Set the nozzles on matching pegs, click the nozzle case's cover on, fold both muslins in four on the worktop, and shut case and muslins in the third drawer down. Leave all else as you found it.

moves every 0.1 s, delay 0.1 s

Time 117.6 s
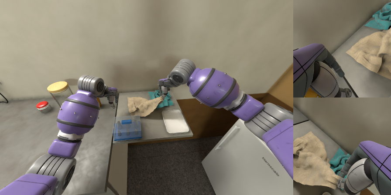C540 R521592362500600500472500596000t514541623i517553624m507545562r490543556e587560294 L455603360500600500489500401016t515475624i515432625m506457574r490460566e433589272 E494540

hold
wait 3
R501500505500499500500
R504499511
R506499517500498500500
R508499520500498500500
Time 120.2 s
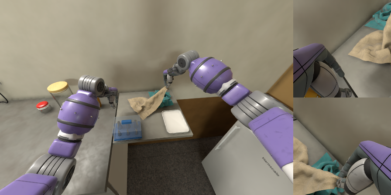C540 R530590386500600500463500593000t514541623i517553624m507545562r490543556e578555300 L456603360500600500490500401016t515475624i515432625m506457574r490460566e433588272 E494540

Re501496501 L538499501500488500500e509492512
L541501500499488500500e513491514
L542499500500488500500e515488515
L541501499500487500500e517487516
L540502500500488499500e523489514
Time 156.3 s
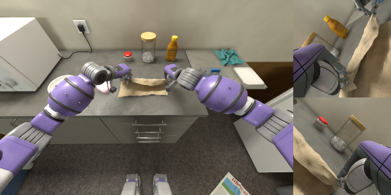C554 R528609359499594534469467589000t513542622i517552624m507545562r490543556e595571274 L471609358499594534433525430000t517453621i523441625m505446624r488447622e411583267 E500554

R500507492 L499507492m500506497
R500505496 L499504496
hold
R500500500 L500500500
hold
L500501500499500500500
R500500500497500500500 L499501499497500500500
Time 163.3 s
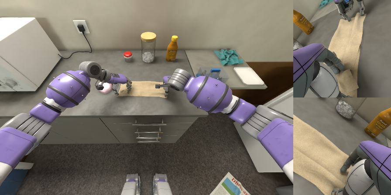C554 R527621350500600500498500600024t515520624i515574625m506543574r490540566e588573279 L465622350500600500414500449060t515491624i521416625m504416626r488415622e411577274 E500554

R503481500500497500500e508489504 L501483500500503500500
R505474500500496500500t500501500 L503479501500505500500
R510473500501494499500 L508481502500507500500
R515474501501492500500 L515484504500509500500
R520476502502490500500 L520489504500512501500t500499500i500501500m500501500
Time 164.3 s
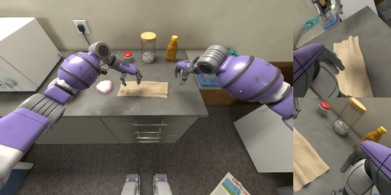C554 R544597351500600505468495595023t515520624i515574625m506543574r490540566e606557274 L481608354500600500402500482058t515490624i521417625m504416626r488416622e423570289 E500554

R524478502503490500500 L524492506500512500500t500499500i500501500r500501500
R524478502503490500500 L525492505500512500500
R521481501502490499500 L522494505501512500500
R515486501501493499500 L515496504501509500500
R509491501501496500500 L510497502500505500500
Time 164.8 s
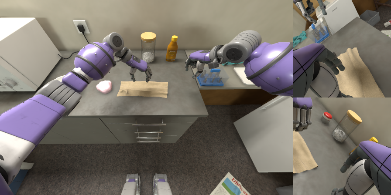C554 R554587352500600510453492588023t515520624i515574625m506543574r490540566e612550269 L492604356500600500400500503057t515489624i521417625m504417626r488417622e433566296 E500554

R503496500500498500500
hold
hold
hold
L500506500
L500512500
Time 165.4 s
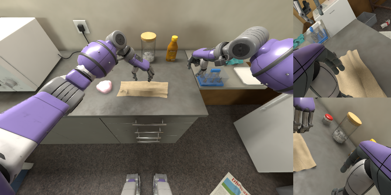C554 R556585352500600510450491586023t515520624i515574625m506543574r490540566e613548268 L494604357500600500400500505057t515489624i521417625m504417626r488417622e436564297 E500554

L501518499
L501521498
L502523498
L501522499
L501518499
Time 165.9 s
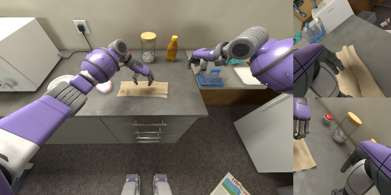C554 R556585352500600510450491586023t515520624i515574625m506543574r490540566e613548268 L494613356500600500400500505057t515489624i521417625m504417626r488417622e437567296 E500554

L500513499
L500512499
L500511500
L500510500
L501506500
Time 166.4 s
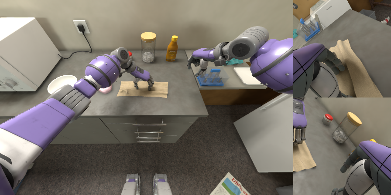C554 R556585352500600510450491586023t515520624i515574625m506543574r490540566e613548268 L494621356500600500400500505057t515489624i521417625m504417626r488417622e439570294 E500554

L500504500
L500505500
hold
Li500501500r500504500
Lt501485499i500508500m500504500r500506500
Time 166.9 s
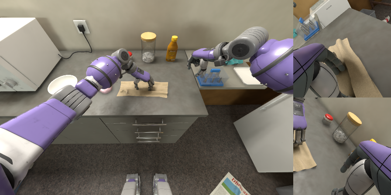C554 R556585352500600510450492586023t515520624i515574625m506543574r490540566e613548268 L495622356500600500400500505057t515490624i521418625m504418625r488418622e440570295 E500554

Lt502471495i500515498m500508498
Lt503463491i499520496m500511498r500504500
Lt502472492i499518496m500512498r500507500
Lt500492498i500509499m500508500r500509500
Lt499506503i500501501r500510500
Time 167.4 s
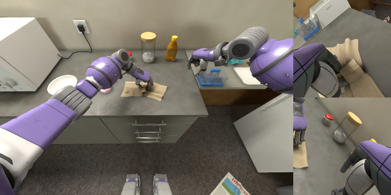C554 R556585352500600510450491586023t515520624i515574625m506543574r490540566e613548268 L495623356500600500400500505004t517455617i520439622m504433622r488428622e440570294 E500554

Lt499510505i500498502m500501502r500505500
Lt499515505i500492502m500496502r500498500
Lt499519504i501487503m500491502r500492500
Lt499519503i501485502m500490502r500491500
R500501501 Lt499518502i501487501m500491501
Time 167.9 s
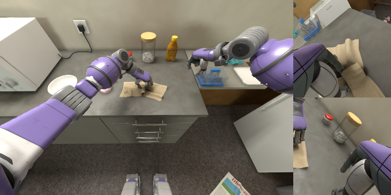C554 R556585352500600510450491586023t515520624i515574625m506543574r490540566e613548268 L495622356500600500400500505026t516471623i521432624m504429624r488428622e440570295 E500554

Lt499514501i500490501m500494501
Lt499512501i500494501
Lt500510501
Lt500500501i500499500m500499500r500503500
Lt501486498i500506499m500503499r500504500
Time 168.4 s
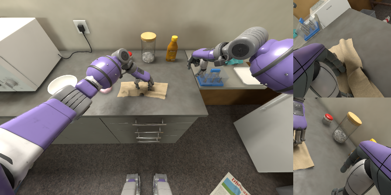C554 R556585352500600510450491586023t515520624i515574625m506543574r490540566e613548268 L495622356500600500400500505048t515485624i521421626m504422625r488424622e440570295 E500554

Lt502473494i500514497m500507498
Lt504462488i499520495m500511497
Lt503471489i499518496m500510498r500503500
Lt501488496i500510499m500507500r500505500
Lt499503503i500502501r500506500
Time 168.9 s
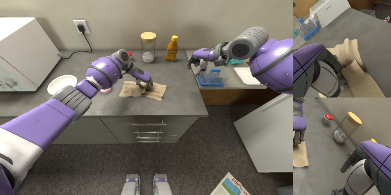C554 R556585352500600510450491586023t515520624i515574625m506543574r490540566e613548268 L495623356500600500400500505000t517451616i520438622m504433622r488429622e440570294 E500554

Lt499505504i500501501m500501501
Lt499512505i500497501m500498501r500500499
Lt499519506i500492502m500495502r500497500
R500500500 Lt499520504i501491502m500494502r500496500
Li501490502m500494502r500497500
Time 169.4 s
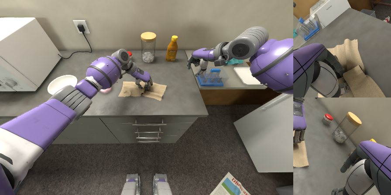C554 R556585352500600510450491586023t515520624i515574625m506543574r490540566e613548268 L495623356500600500400500505015t516465622i521436624m504434624r488432621e440570294 E500554

Lt499512502i501492502m500495502
Lt499510502i500493502
hold
Lt500498500i500501500m500501500r500504500
Lt501488498i500506499m500503499r500506500
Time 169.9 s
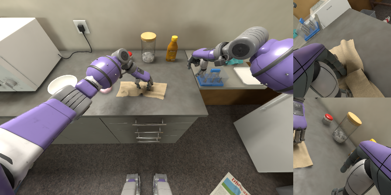C554 R556585352500600510450491586023t515520624i515574625m506543574r490540566e613548268 L495622356500600500400500505032t514477624i521429626m504429626r488430621e440570295 E500554

Lt502481495i500510497m500505498
Lt502481495i499511497m500505498
Lt502479492i499513496m500507498r500502500
Lt501486495r500502500
Lt502485494i500510497m500506499r500503500
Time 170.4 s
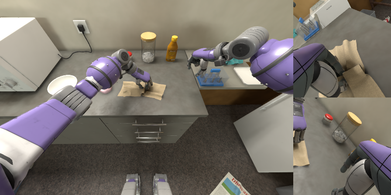C554 R556585352500600510450491586023t515520624i515574625m506543574r490540566e613548268 L495623356500600500400500505000t516455619i520441623m504438623r488436621e440570294 E500554

Lt502488495r500503500
Lt502485493i500513496m500506499r500503500
Lt502486494r500503500
Lt502483492i499515495m500506499r500503500
Lr500503500
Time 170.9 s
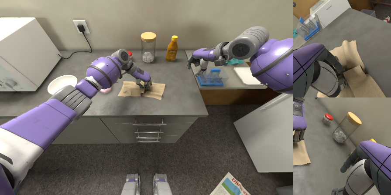C554 R556585352500600510450491586023t515520624i515574625m506543574r490540566e613548268 L495623356500600500400500505000t517454620i521440624m504442623r488440621e440570294 E500554

Lt502481490i499517494m500505498
Lt502480490r500502500
Li499518493m500505498r500502500
hold
Lt502479489m501505499
Li501519493r500501500
hold
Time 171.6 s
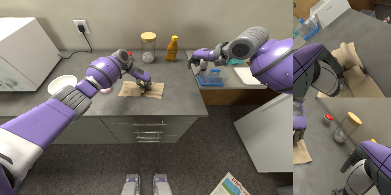C554 R556585352500600510450491586023t515520624i515574625m506543574r490540566e613548268 L495622356500600500400500505000t516453620i519440624m504445623r488444621e440570295 E500554

Li500520493m500505498r500501500
Lt502478488m500505498r500501500
Li497520492r500502500
Lt502477488m500505498
hold
Li497520492
Lt501476487
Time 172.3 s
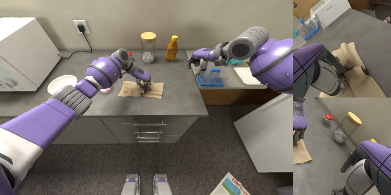C554 R556585352500600510450491586023t515520624i515574625m506543574r490540566e613548268 L495622356501600500400501505000t518453621i522441625m504448623r488447621e440570295 E500554

Lt502476487i498521491r500501500
hold
L499503500
L498501499i493520492m501504498
L498497499m501505498r500501500
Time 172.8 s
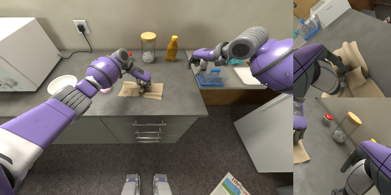C554 R556585352500600510450492586023t515520624i515574625m506543574r490540566e613548268 L495622356500600500400500505000t519452621i528443625m504448623r488448621e440570294 E500554

L499493500
L500489500i496522491m501506498
L500486500t503477487i498523490
L500485500
L500484500m500507497r500501500
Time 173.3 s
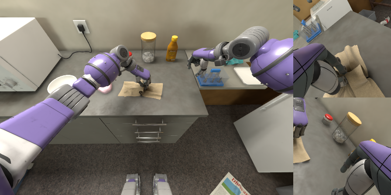C554 R556585352500600510450491586023t515520624i515574625m506543574r490540566e613548268 L494616356500600500400500505000t516451620i519441626m504447624r488449621e438569295 E500554

L500484500
L500482500
L500486500
L500493500
Le498496501
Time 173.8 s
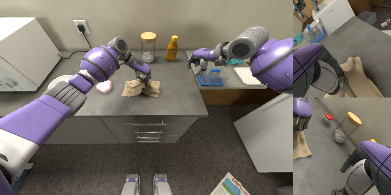C554 R556585352500600510450491586023t515520624i515574625m506543574r490540566e613548268 L494609356500600500400500505000t516451620i517441626m504448623r488450621e437567296 E500554

hold
hold
hold
hold
L500496500
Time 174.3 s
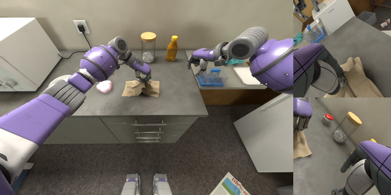C554 R556585352500600510450491586023t515520624i515574625m506543574r490540566e613548268 L494609356500600500400500505000t516451620i517441626m504448623r488450621e436566296 E500554

L499490500
L498484500
L498482500
L498481500
L499480500
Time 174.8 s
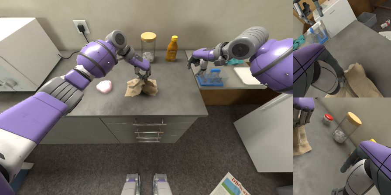C554 R556585352500600510450491586023t515520624i515574625m506543574r490540566e613548268 L494601356500600500400500505000t516451620i517441626m504448623r488450621e435563297 E500554

L499479500
L499480499
L499480497
L499481496
L500481495
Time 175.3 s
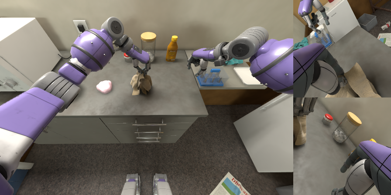C554 R556585352500600510450491586023t515520624i515574625m506543574r490540566e613548268 L493591355500600500400500505000t516451620i517441626m504448623r488450621e433561299 E500554

L500482494
L500485495
L500490496499501500500
hold
hold
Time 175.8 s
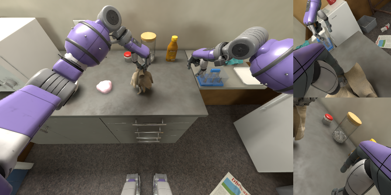C554 R556585352500600510450491586023t515520624i515574625m506543574r490540566e613548268 L493583353500600500400500505000t516451620i518441626m504448623r488450621e432558299 E500554

hold
hold
hold
hold
hold
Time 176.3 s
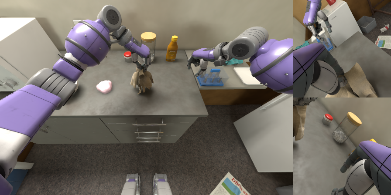C554 R556585352500600510450491586023t515520624i515574625m506543574r490540566e613548268 L493583353500600499400500505000t516451620i518441626m504448623r488450621e432558299 E500554

hold
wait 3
R500500500501500500500 L500499500
R497501498503498499500 L500498500500499500500
R493502496506496498500 L500497501
R489503494510495497500 L500496501501498500500
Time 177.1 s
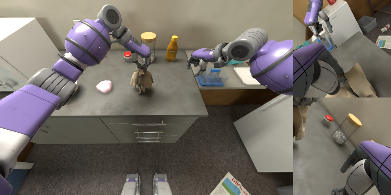C554 R555585352501599513448489585023t515520624i515574625m506543574r490540566e613548267 L493583353500600499400500505000t516451620i518441626m504448623r488450621e432558299 E500554

R486503493513493496500 L500495501501497500500
R485503491514492496500 L500495501500497500500
R485503491515492496500 L500495501500497500500
R486504492515492496500 L500495501500497500500
R486504492514492496500 L499495501500497500500
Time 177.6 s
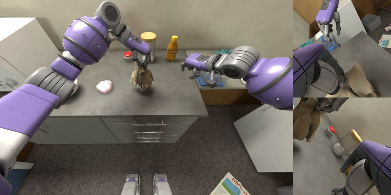C554 R547587349505592540435472571023t515520624i515574625m506543574r490540566e615551261 L493580353500600500400500499000t516451620i517440626m504448623r488450621e431557299 E500554

R485504492514492496500e502505492 L500494502500498500500
R485504492514492496500 L500494502500498500500
R486504492514492496500 L500494501500497500500
R486504492514492496500 L500494501500497500500
R485504492514492496500 L500494501500497500500
